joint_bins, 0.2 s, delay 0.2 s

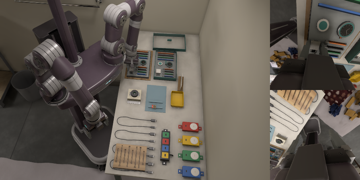R joints -11 1 30 122 0 27 11, 321 -136 1052, 0 0 -100, 0 -100 0, 94. L joints 102 14 75 107 0 -16 30, 28 343 852, 0 0 -100, 74 67 0, 36. Torso joints 801. Base. Camera 802 -311 2146, -41 36 -84, 67 75 0

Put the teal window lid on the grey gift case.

128 128 128 128 128 128 128 255 127 113 117 143 128 139 124 97 128 128 128 128
